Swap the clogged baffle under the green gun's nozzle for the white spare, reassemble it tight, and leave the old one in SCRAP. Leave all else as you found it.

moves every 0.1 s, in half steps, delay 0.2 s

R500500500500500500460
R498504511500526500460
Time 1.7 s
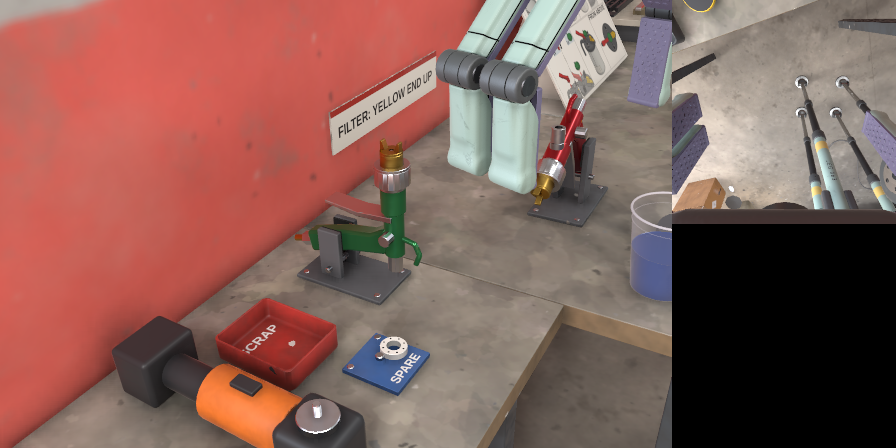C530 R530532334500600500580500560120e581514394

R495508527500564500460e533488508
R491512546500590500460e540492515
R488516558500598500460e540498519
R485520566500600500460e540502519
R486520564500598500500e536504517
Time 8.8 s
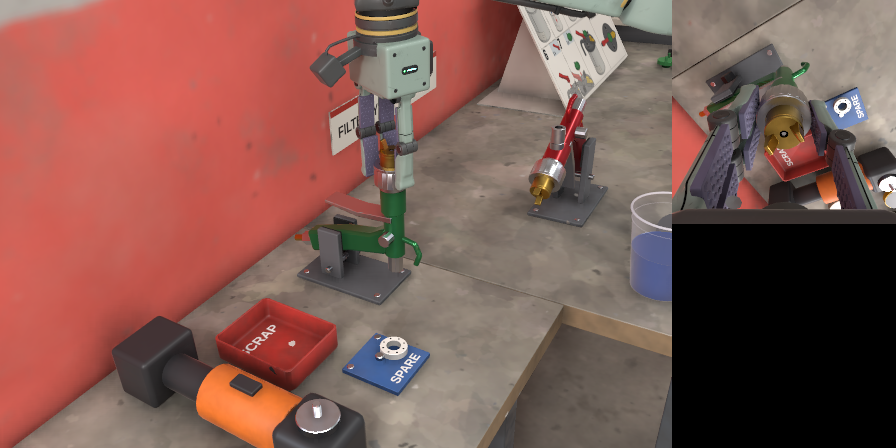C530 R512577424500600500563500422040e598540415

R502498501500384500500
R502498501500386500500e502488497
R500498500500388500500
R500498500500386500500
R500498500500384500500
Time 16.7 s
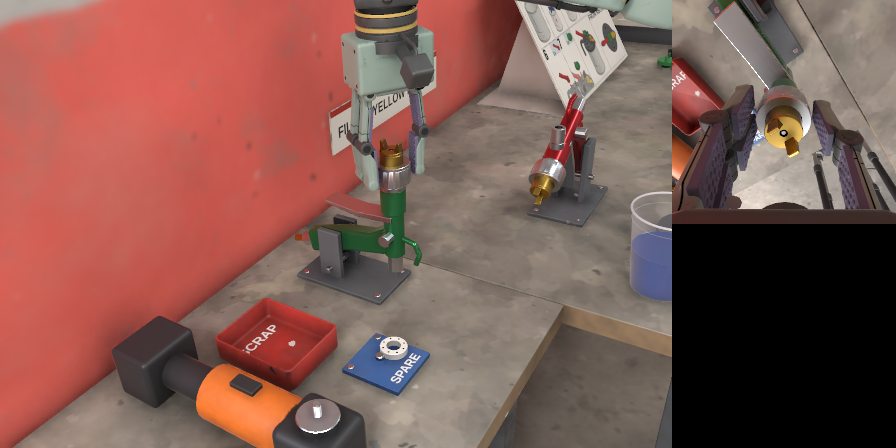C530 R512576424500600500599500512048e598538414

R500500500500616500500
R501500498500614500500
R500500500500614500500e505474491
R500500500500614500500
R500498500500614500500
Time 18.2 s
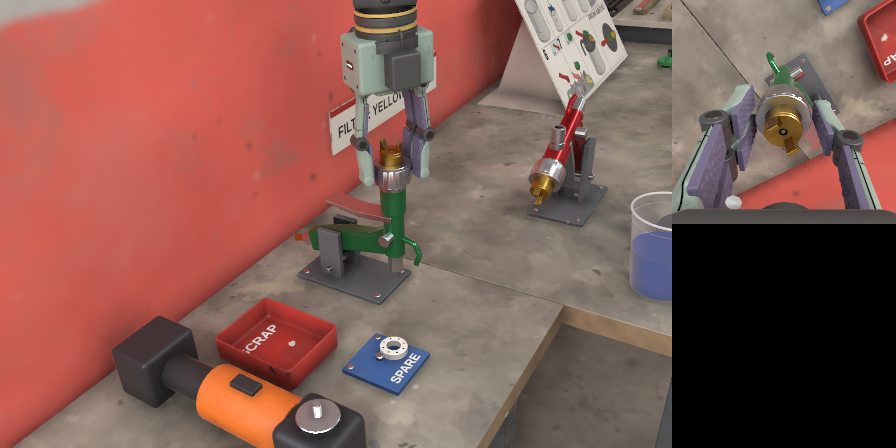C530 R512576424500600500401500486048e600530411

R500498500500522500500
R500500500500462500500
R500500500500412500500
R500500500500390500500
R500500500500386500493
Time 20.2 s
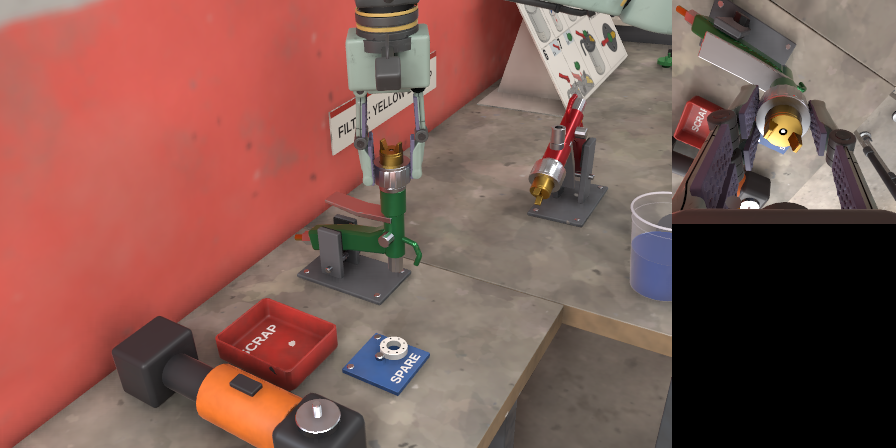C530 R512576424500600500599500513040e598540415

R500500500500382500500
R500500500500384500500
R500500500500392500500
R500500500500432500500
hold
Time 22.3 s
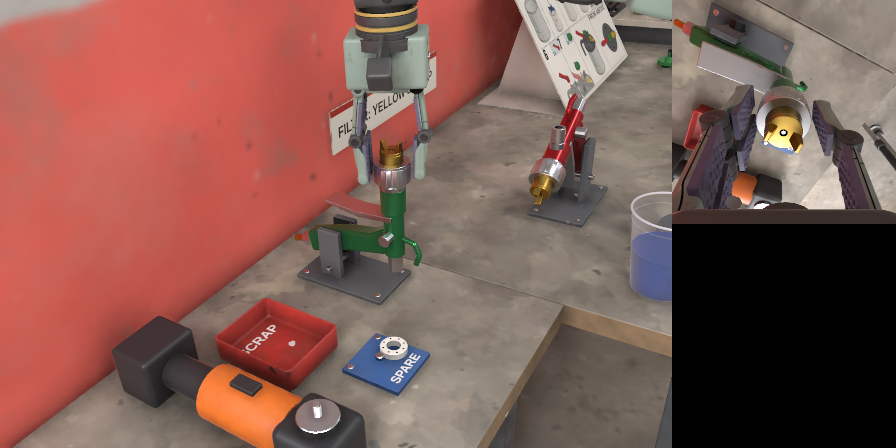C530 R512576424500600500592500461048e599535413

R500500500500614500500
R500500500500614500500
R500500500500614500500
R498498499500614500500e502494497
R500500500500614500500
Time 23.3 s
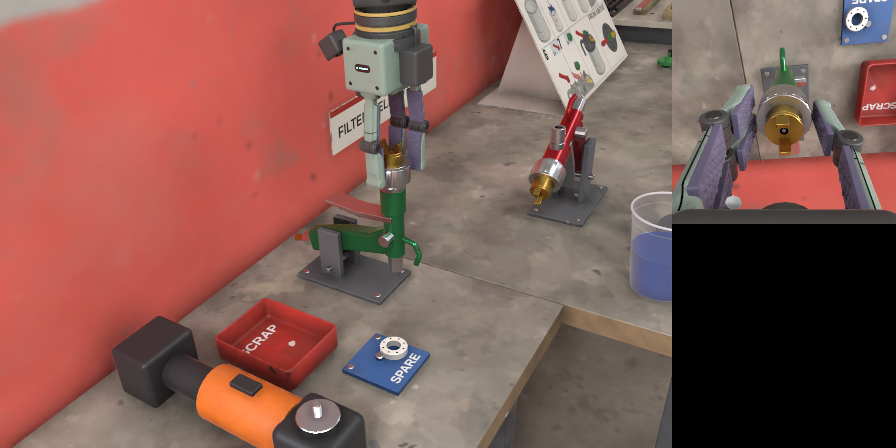C530 R512576424500600500422500438048e600529411

R500500500500608500487
R500500500500572500500
R500498500500522500500
R500500500500460500500
R500500500500412500500
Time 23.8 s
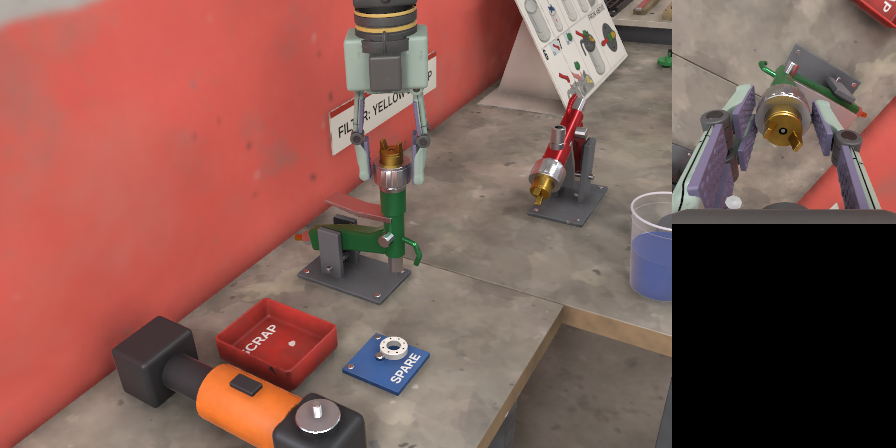C530 R512576424500600500401500517041e600528410

R500500500500390500500
R500500500500384500492
R500500500500384500500
R500500500500386500500
R500500500500384500504
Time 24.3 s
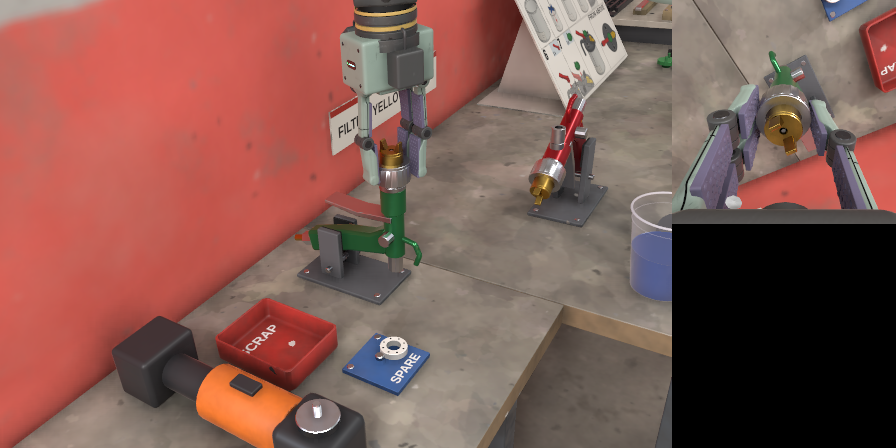C530 R512576424500600500421500439040e599533412

R500500500500386500500
R500500500500384500500
R500500500500384500500
R500500500500384500500
R500500500500384500500
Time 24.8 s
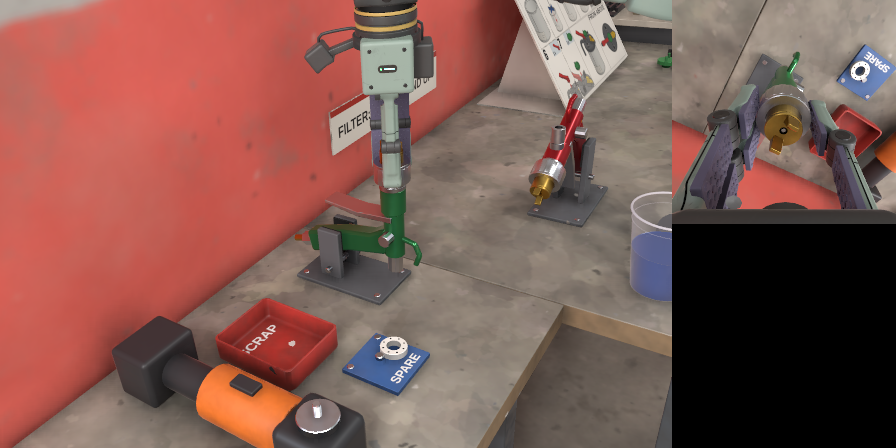C530 R512576424500600500514500401040e598538414

R500500500500386500500e500500500
R500500500500384500500
R502500501500384500500
R502500501500384500500
R500500500500384500500e501494498
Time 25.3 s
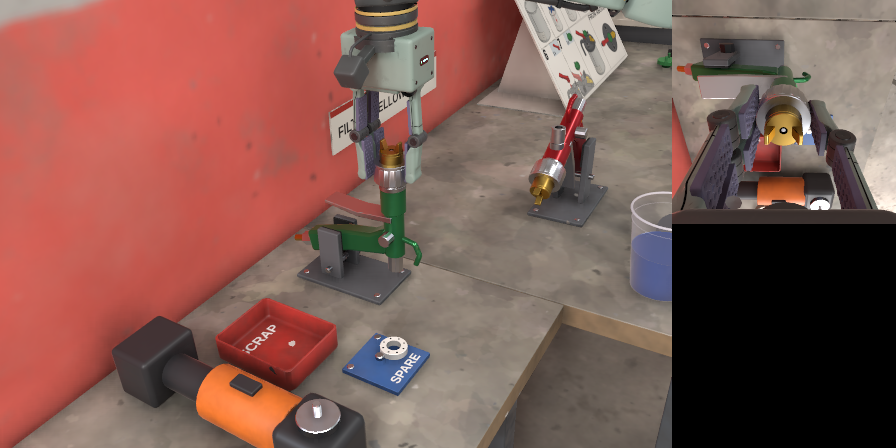C530 R512576424500600500592500462040e598540415

R499498502500384500500e503484495
R499498502500384500500
R499496502500384500500
R500496500500382500500
R500498500500392500500
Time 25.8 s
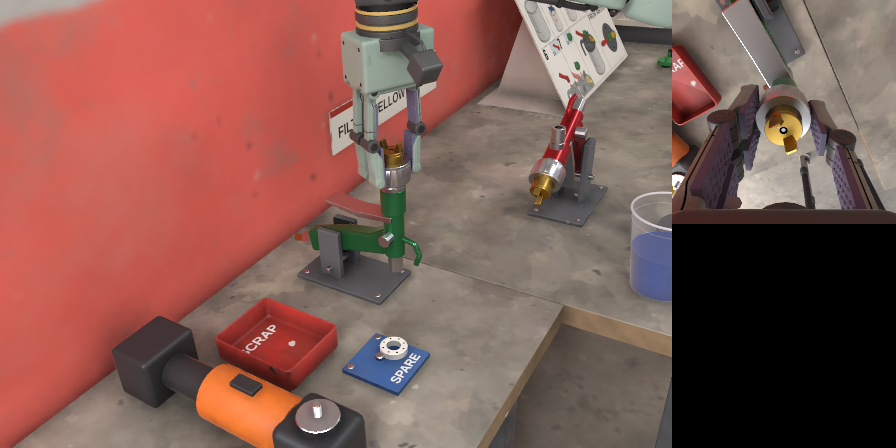C530 R512575424500600500573500569040e598540414

R500498500500430500500
R500500500500474500500
R500500500
hold
R500496500
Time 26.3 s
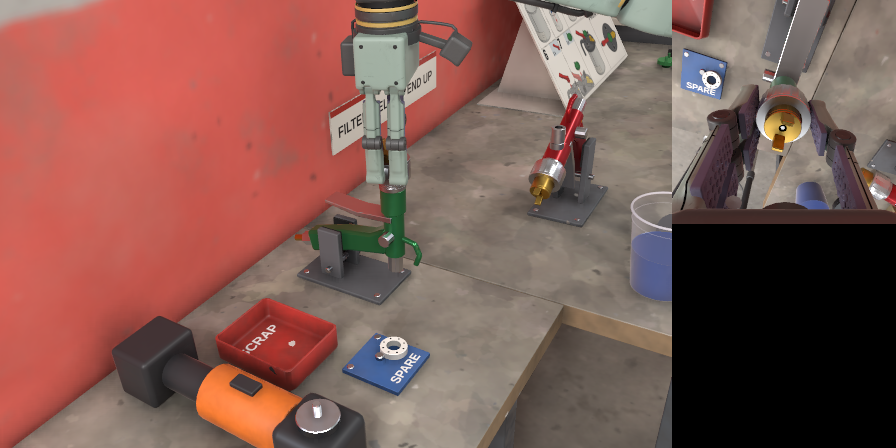C530 R512575424500600500529500596040e597542415

R500480500
R500460500
R500440500500504500500
R504430498500510500500
R520446494501516498500
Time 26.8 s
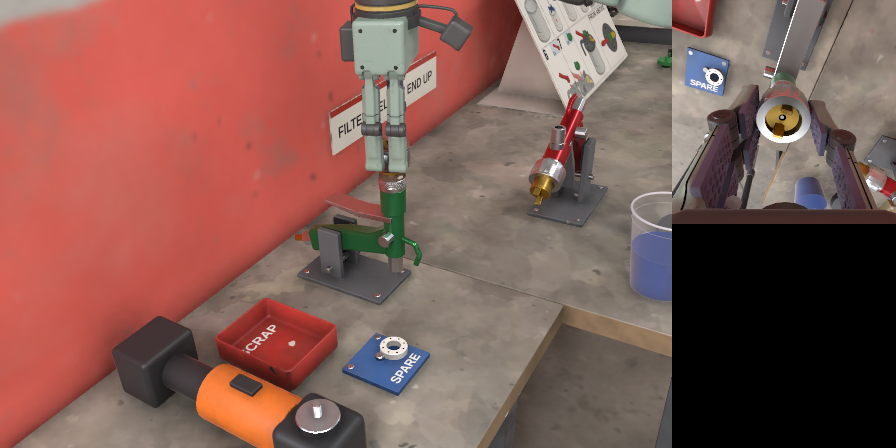C530 R512567424500600500530500595040e596538413

R542468488501520498500
R570494482500522500500
R586516478500524500500
R582548477498522499500e596518519
R571576480498524499500e594510511
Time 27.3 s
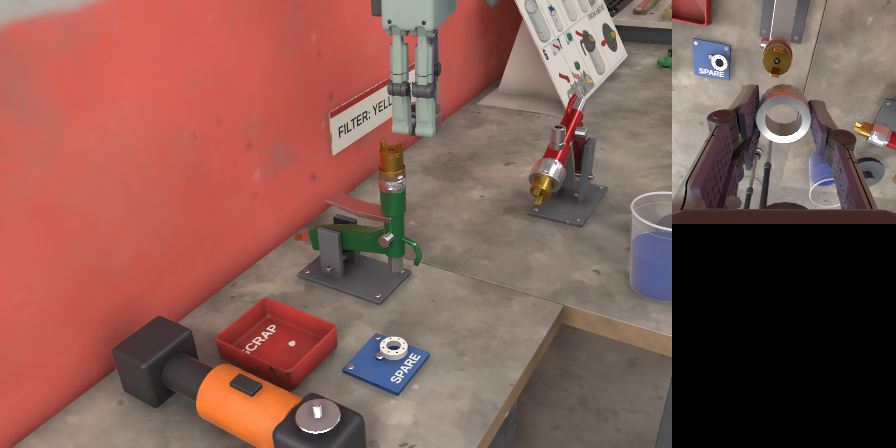C530 R525561420500600501546499589040e608534414

R546598486498524499500e573516507
R523606493497524501500e543532510
R507612497497522501500
R502614501498522499500
R500610500500522500500
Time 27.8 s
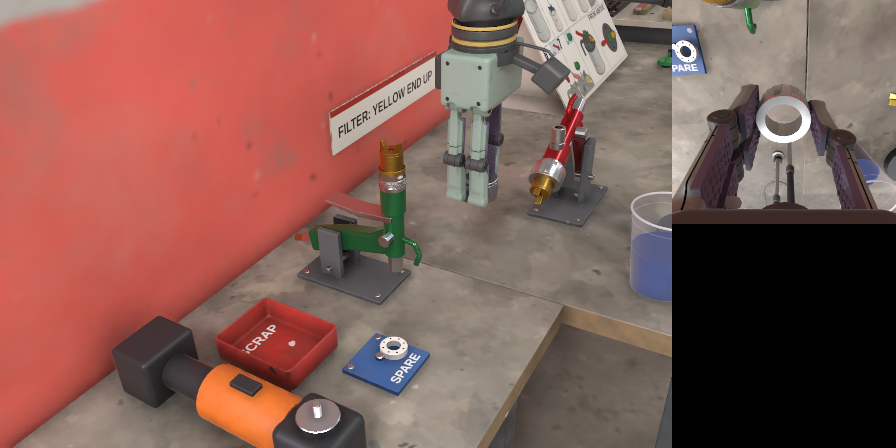C530 R535586417500600500564500577040e624541417

R500602500500522500500
R500588500499520502500
R500570500499516502500
R500550500502510501500
R501534498
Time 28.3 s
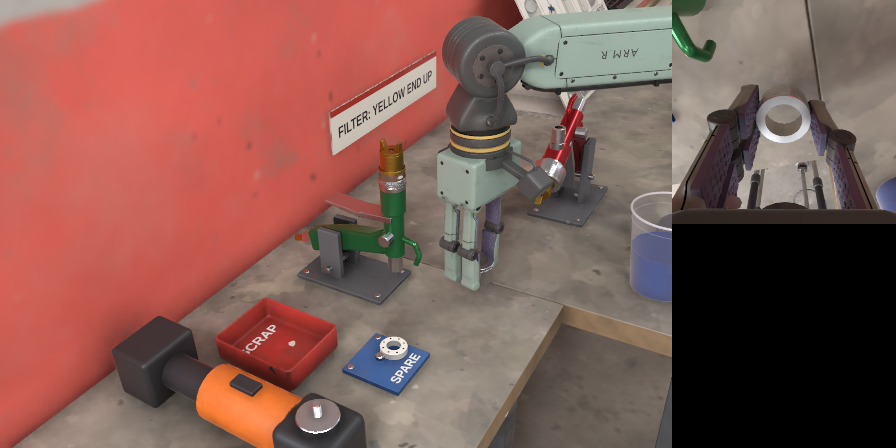C530 R535611417500600499577500564040e626552420

R501516498500500500500
hold
hold
R500500500500500500500
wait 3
R500500500500500500516
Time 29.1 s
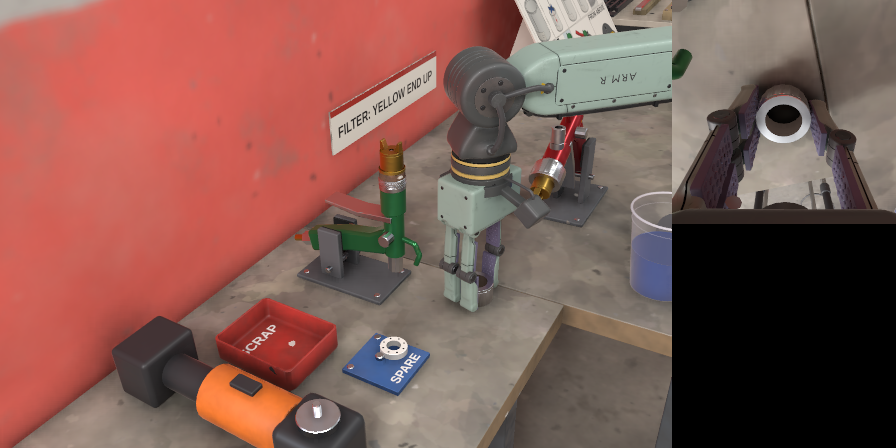C530 R535615417500600500578500562040e626554420

hold
hold
hold
hold
hold
hold
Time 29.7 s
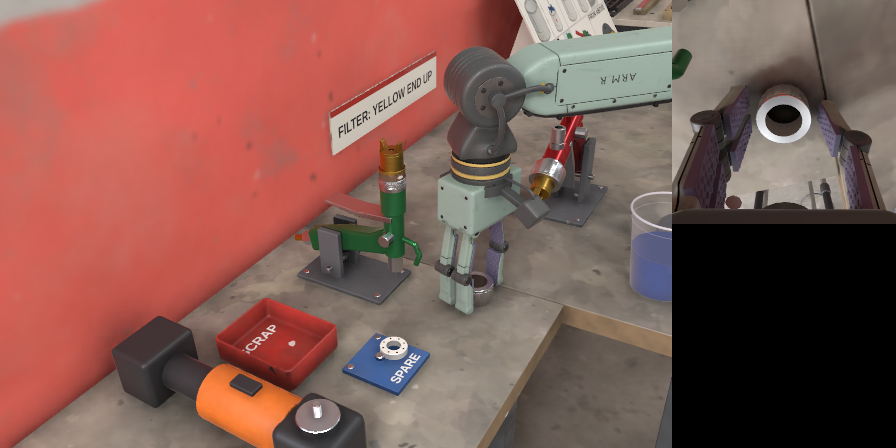C530 R535615417500600500578500562056e626554420

hold
R500484500
R502464501500504500500
R501440503500524500500
R500422500498546499486
R498406499500564500500
R500398500500572500500
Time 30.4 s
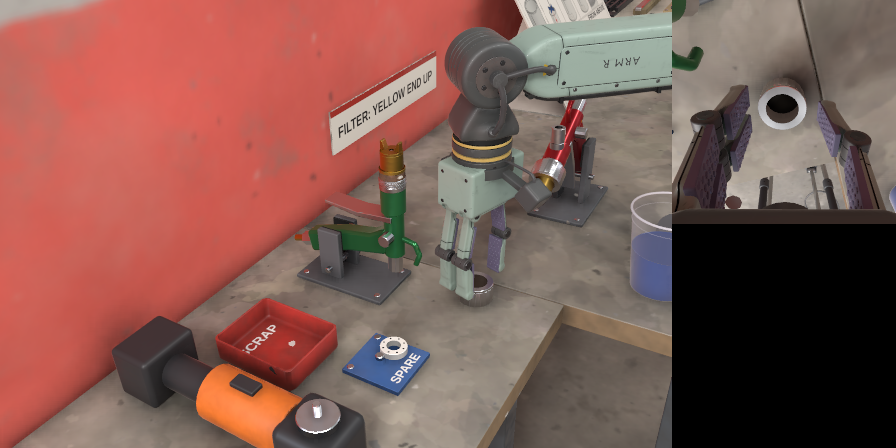C530 R535603417500600500587500549056e626548419

R500394500500574500500
R497394501500574500500
R490396501500574500500
R478398505498576499500
R455412512498576499500e442464483
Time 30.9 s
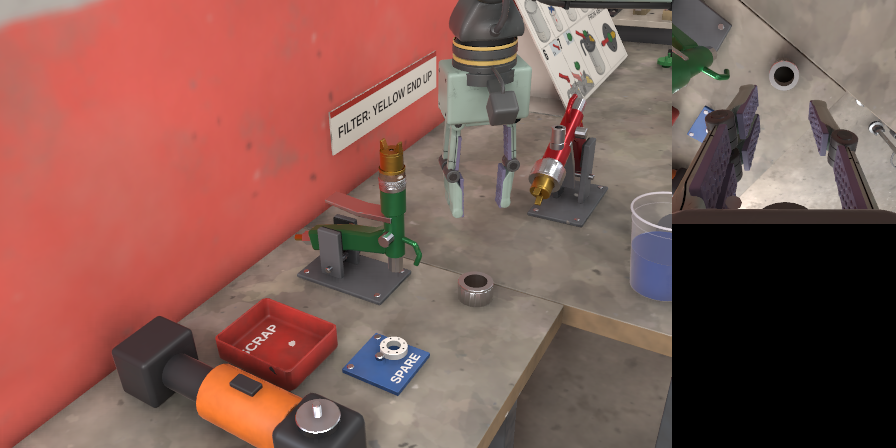C530 R535579417500600500600500491042e624530413

R432432519500576500500e419478486
R418460523500576500500
R419482521500576500500
R436506517502574501500
R451524515503576499500e454512495
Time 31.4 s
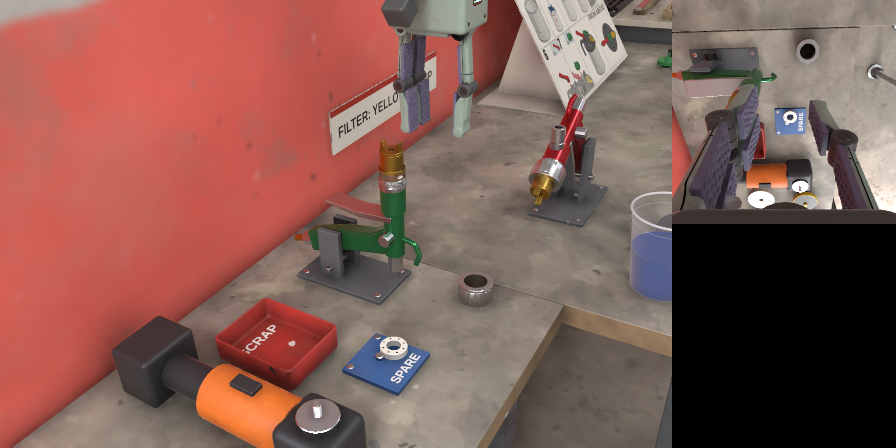C530 R518560422500600499566499425042e604523408

R476544509502574501500e479526511
R491556504502574501500e501526514
R499548502500560500500
R500532500500542500500
R500516500500522500500
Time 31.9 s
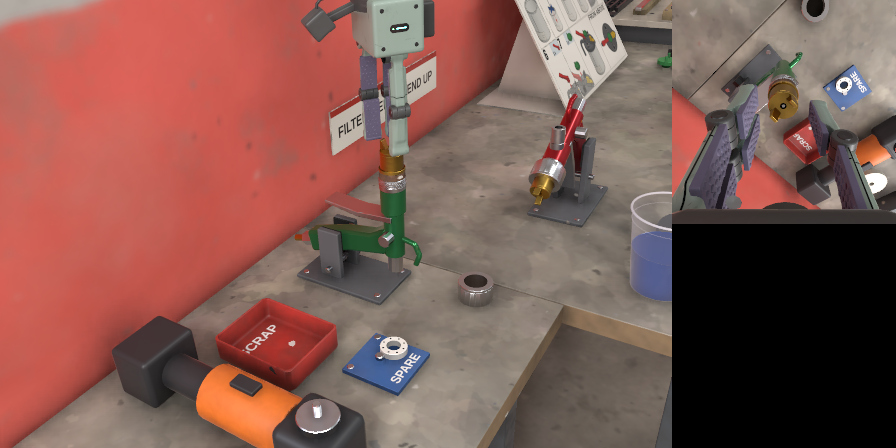C530 R512569424500600500511500401042e599527409

hold
hold
hold
R500500500502500501478
hold
hold
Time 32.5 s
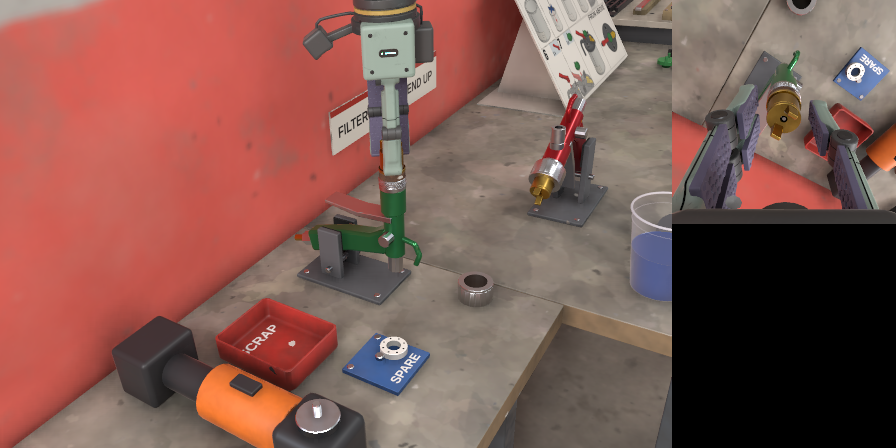C530 R512572424500600500498500400042e599527410

hold
hold
hold
hold
R500500500500500500493
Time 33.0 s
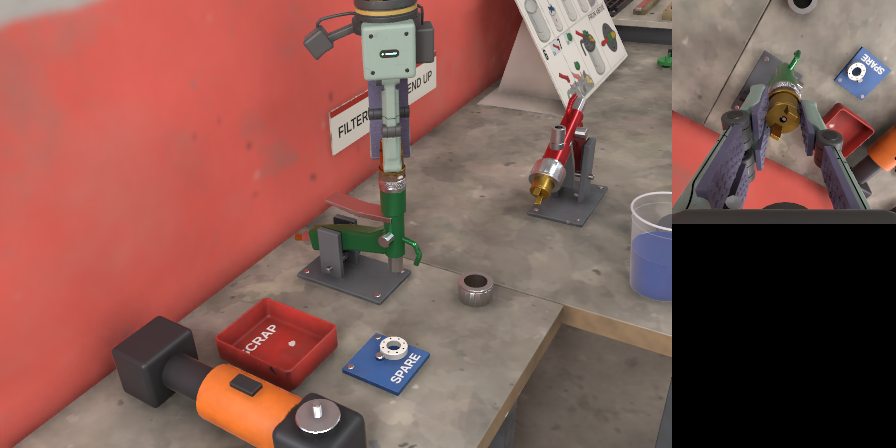C530 R512572424500600501497501400025e600527410

R500500500500500500504
hold
hold
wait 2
R500482500
R501462498
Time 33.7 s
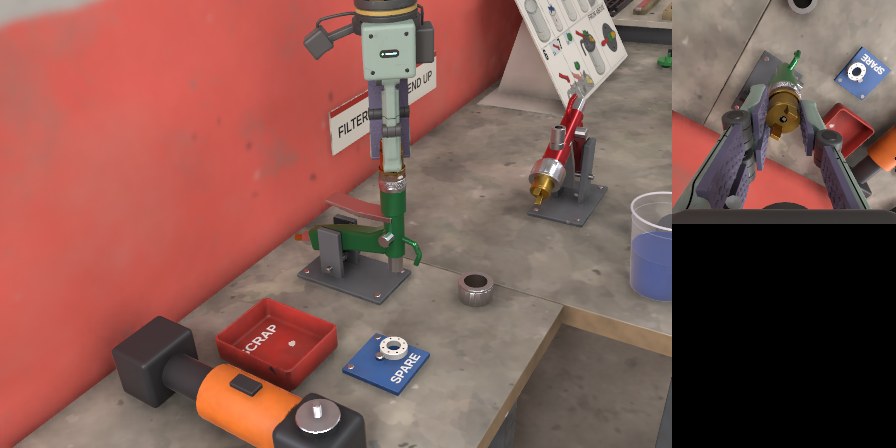C530 R512572424500600500497500400025e600527410

R506448494500508500500
R516450489500518500500e508486495
R537468474498526499500e534496506
R557492457498528499500e562496510
R574512444498530499500e581506514
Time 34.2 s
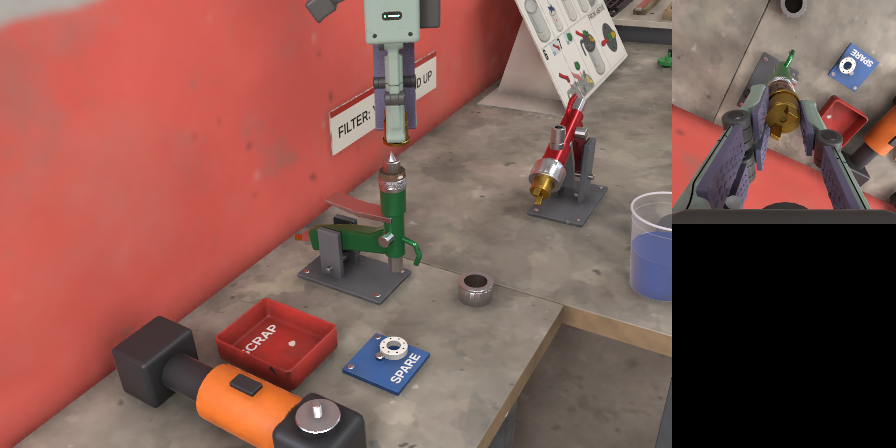C530 R515561421500600500486500401025e602524409

R581524440500530500500e586518517
R579542440498528499500e582520515
R570560447498528499500
R558582455498530499500
R542596469497530498500e543546517
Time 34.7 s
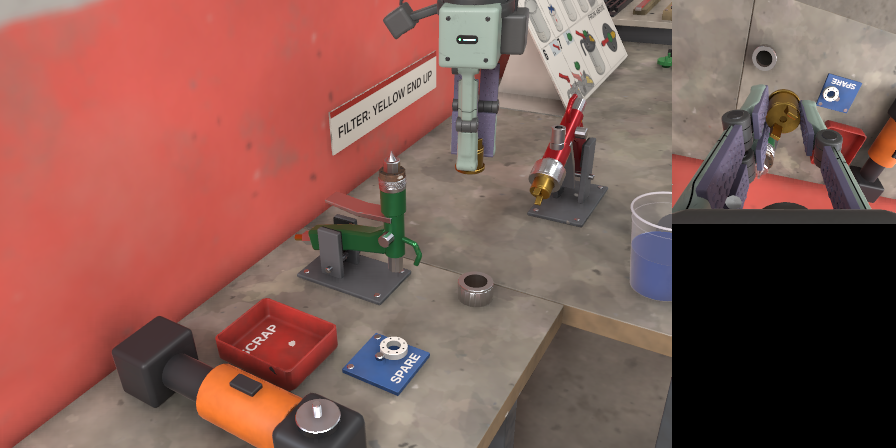C530 R535570406499600501461501408025e623526412

R526606481497530498500e524568526
R511610490498528499500e511562523
R505608496500528500500e507546516
R501598498500528500500
R500586500501526503500
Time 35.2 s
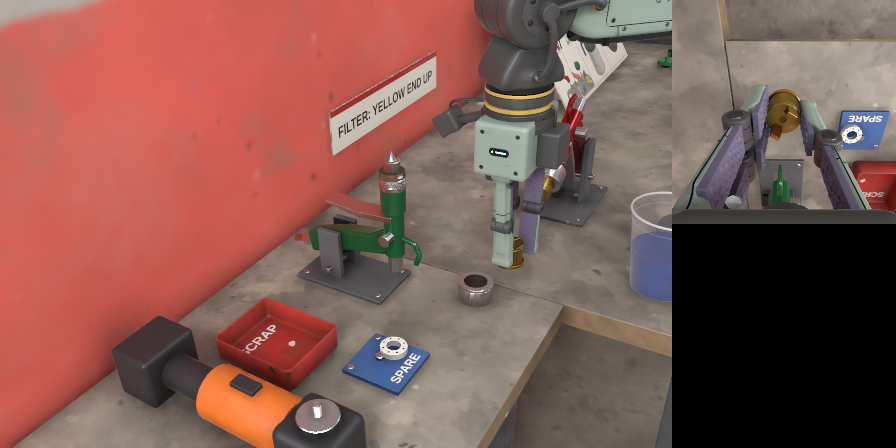C530 R541597402501600500438500421025e630539416

R500572500501520503500
R500550500500512500500
R500532500
R500516500500500500500
hold
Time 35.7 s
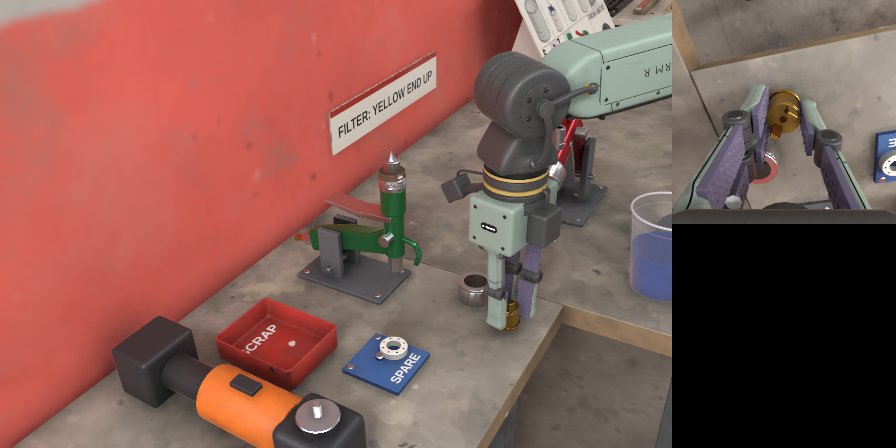C530 R541614402500600500427500432025e629545418

hold
R500502500500500500517
hold
hold
hold
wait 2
